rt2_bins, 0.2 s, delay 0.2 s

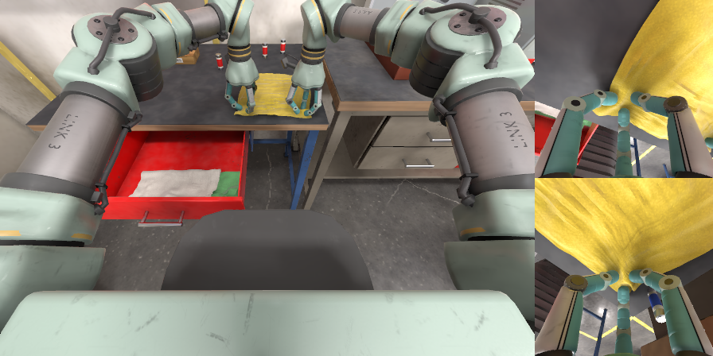R 627 -116 814, 0 0 -100, 26 -97 -1, 18, tips 0 -17 145, 15 9 145, -15 8 145. L 642 71 813, -1 0 -100, 86 -50 -1, 21, tips 0 20 144, 16 -9 143, -15 -8 143. Base. Head 0 55. Camera 98 0 1185, 57 0 -82, 0 -100 0

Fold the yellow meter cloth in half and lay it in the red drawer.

0 128 128 128 128 128 128 214 128 128 128 128 128 128 128 128 128 128 127 127 128 128 128 209 128 129 128 130 127 129 126 127 129 128 128 128 128 128
